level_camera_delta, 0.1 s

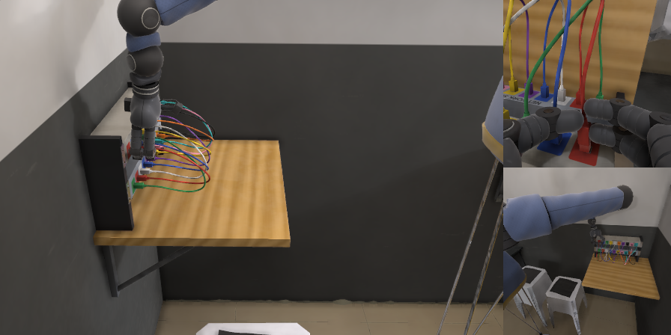R -267 497 1023, -14 96 23, 1 23 -97, 2, tips 0 -15 159, 15 6 160, -15 13 162. Base. Camera 1557, 0 47 88, 100 -1 0

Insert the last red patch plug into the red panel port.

R495500495500508500498t500503498i500498499m500495498 B500500500
